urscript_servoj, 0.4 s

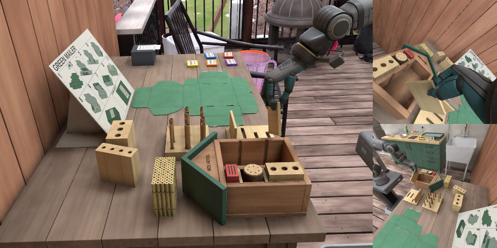R joints -28 -3 -17 107 -7 38 15, 494 83 1035, 1 5 -100, 100 2 1, 1, tips 12 34 105, 16 48 105, 3 48 105. Torso joints 483. Base. Camera 706 812 1400, 1 -87 -49, -100 1 -3
servoj([-0.4906, -0.0450, -0.3028, 1.8727, -0.1283, 0.6569, 0.2581])
rq_move(250)
set_thumb([0.012, 0.034, 0.105])
set_index([0.016, 0.048, 0.105])
set_middle([0.003, 0.048, 0.105])
set_torso([0.483])
set_base([0.000, 0.000, 0.0000])

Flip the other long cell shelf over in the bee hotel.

servoj([-0.6139, 0.2924, -0.2054, 1.4963, -0.5545, 0.8760, 0.5604])
rq_move(255)
set_thumb([0.014, 0.053, 0.097])
set_index([0.016, 0.034, 0.100])
set_middle([0.004, 0.040, 0.101])
set_base([0.000, 0.000, 0.0001])
